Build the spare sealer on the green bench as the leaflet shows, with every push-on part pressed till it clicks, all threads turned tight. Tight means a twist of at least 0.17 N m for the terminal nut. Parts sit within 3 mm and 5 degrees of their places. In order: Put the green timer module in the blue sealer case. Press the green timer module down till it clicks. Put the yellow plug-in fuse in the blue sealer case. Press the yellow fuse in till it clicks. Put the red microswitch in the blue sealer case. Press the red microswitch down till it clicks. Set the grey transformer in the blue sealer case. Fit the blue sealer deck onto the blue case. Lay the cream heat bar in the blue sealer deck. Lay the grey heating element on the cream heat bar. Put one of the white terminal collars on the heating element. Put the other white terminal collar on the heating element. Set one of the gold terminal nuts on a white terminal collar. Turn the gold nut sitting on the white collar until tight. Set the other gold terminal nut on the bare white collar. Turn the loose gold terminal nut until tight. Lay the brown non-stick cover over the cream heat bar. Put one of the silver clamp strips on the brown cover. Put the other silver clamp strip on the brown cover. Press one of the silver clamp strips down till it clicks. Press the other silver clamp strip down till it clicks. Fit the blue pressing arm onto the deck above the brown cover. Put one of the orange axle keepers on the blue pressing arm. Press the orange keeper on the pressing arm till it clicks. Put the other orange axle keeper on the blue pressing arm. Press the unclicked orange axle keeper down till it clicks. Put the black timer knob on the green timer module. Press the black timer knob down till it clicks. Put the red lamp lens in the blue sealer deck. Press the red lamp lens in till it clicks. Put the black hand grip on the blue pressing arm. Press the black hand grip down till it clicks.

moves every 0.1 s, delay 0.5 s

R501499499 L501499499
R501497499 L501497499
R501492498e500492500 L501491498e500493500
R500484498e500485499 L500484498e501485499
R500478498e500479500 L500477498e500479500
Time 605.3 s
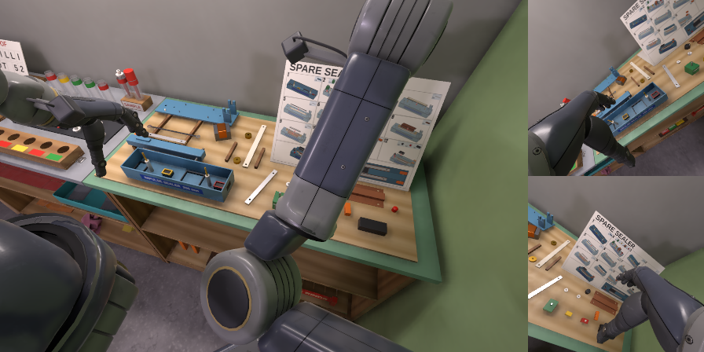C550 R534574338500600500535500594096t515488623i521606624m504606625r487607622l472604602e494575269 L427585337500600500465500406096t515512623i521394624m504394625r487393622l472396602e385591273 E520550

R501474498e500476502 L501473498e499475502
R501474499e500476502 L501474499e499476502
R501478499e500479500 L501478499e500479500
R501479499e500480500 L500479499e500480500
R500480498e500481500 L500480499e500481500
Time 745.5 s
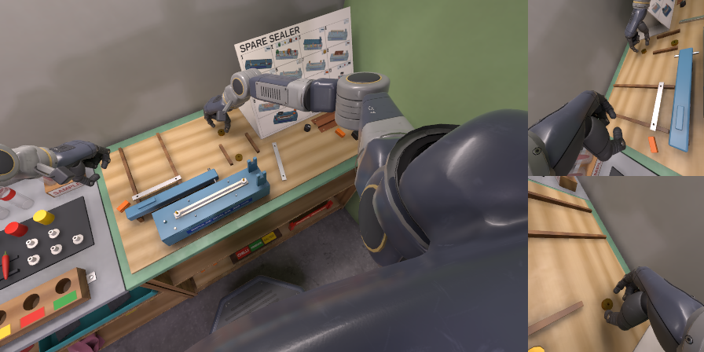C560 R459660389500600500410500543022t515521625i516573626m506543574r490540566l478539559e544584337 L391637330500600500474500404008t517470606i518437607m507457574r490460566l479461559e375581228 E470560

R501509499
hold
R501501499
Ri499500500
hold
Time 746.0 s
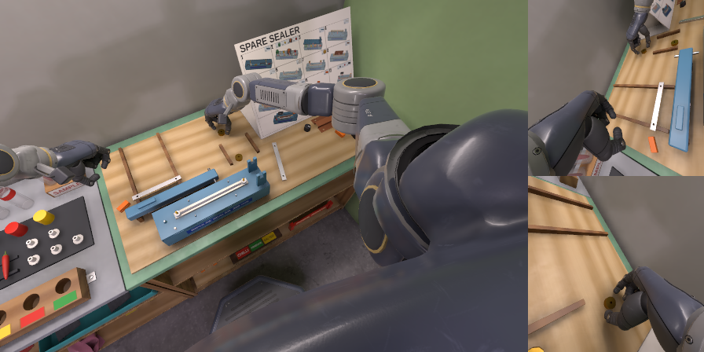C560 R459664390500600500410500543022t515521625i516573626m506543574r490540566l478539559e543586337 L391637330500600500474500404008t517470606i518437607m507457574r490460566l479461559e375581228 E470560

Rt500506500i499495500
hold
Ri500494500
Rt500506500i500493500
Rt500506500i501492500
Ri501491499
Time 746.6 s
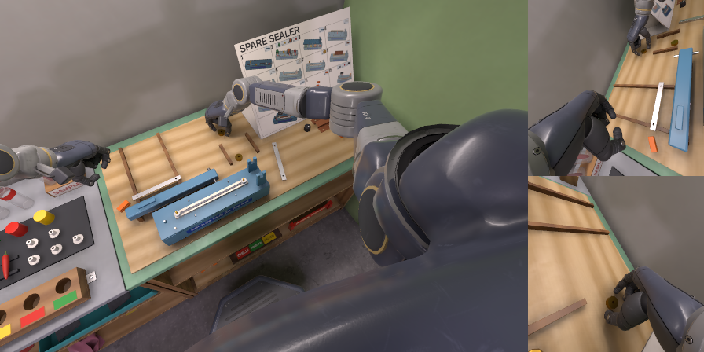C560 R459665390500600500409500542022t515520625i515572626m506543574r490540566l478539559e542587336 L391637330500600500474500404008t517470606i518437607m507457574r490460566l479461559e375581228 E470560

Rt500505500i501490499
Rt500502499i501494498
Rt500507498i501490498m500500499r500500499l500500499
Rt501511496i502486496m500500497r500500497l501500497
R502500498t501514495i502484495
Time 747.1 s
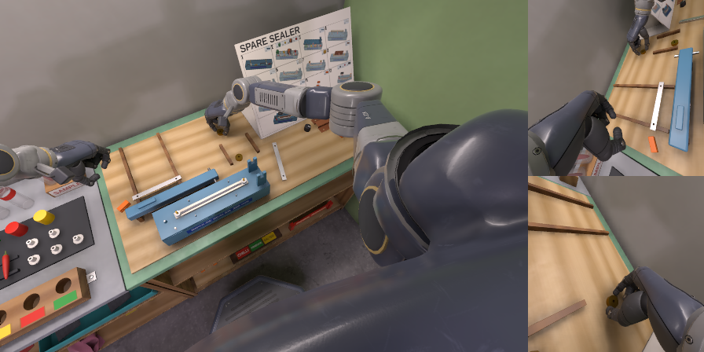C560 R459665390499600500409499542011t515529625i515568627m506543574r490540566l478539559e542587336 L391637330500600500474500404008t517470606i518437607m507457574r490460566l479461559e375581228 E470560

R502492498t501513496m500500497r500500497
R503481496m500500497r500500497l501500498e506487506
R505472484500497500500i502486496m500500497l501500498e518480506
R509469469500494500500m500500497r500500497l500500498
R513468459500493500500t502514496m500500497r500500497l500500498
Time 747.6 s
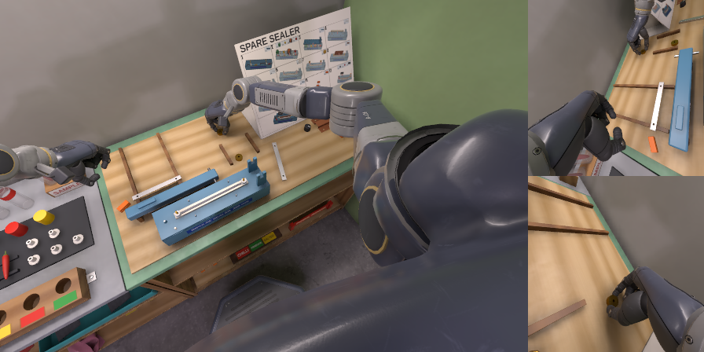C560 R459665390499600500410499543008t515531624i515565626m506543573r490540564l479539558e542587336 L391637330500600500474500404008t517470606i518437607m507457574r490460566l479461559e375581228 E470560

R514467454499492500500
R514468452499491500500m500500497r500501497l500501498e530480496
R514469452500491500500e528478495
R515470451500490500500m500500497l500501498e524479494
R515471450499489499500
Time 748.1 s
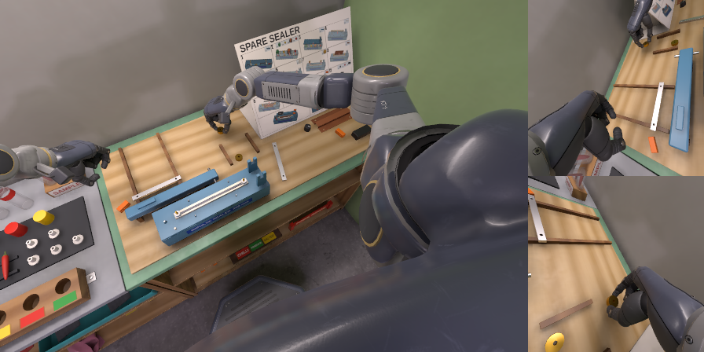C560 R462653381500600501407500537008t515530624i515564626m506544568r490540560l479539555e551580338 L391637330500600500474500404008t517470606i518437607m507457574r490460566l479461559e375581228 E470560

R516475449499486499500m500501498r500501499l500501499
R518480448499483500500e521492489
R520489448499479500500e520497488
R520499452499475500500r499502499e517507488
R517512470499471500500e508518492
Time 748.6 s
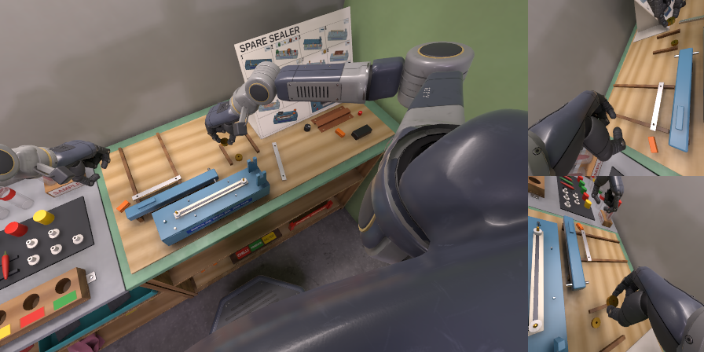C560 R469637355500600501402500521008t515531624i515564626m506544564r490541557l478540552e568568335 L391637330500600500474500404008t517470606i518437607m507457574r490460566l479461559e375581228 E470560

R513522490500470500500e498524497
R508523504500474500500e490522502
R504519509499482500500e488517504
R502511507499490500500e492510503
hold
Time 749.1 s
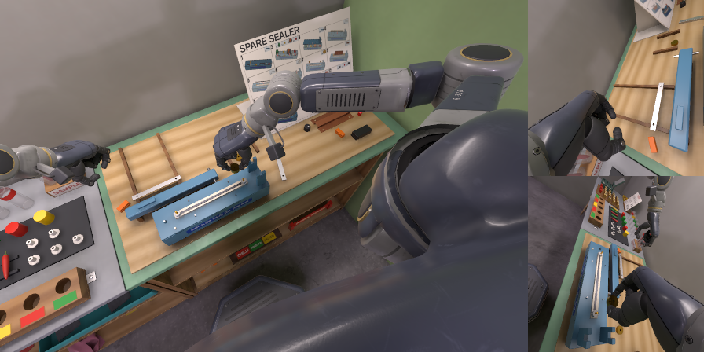C560 R479631329500600501401500483008t515531624i515564626m507545563r490542556l478541551e580565329 L391637330500600500474500404008t517470606i518437607m507457574r490460566l479461559e375581228 E470560

hold
hold
hold
hold
hold
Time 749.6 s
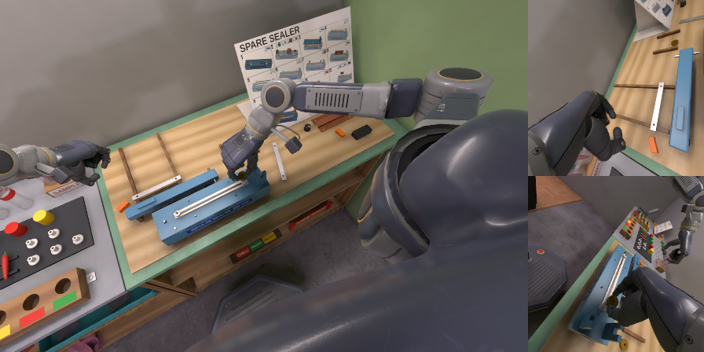C560 R483641331500600500413500450008t515531624i515564626m507545563r490543556l478541551e577575328 L391637330500600500474500404008t517470606i518437607m507457574r490460566l479461559e375581228 E470560

R500499500t503514496
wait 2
R500500499
hold
R500502499501500501500
R501505499502500502500
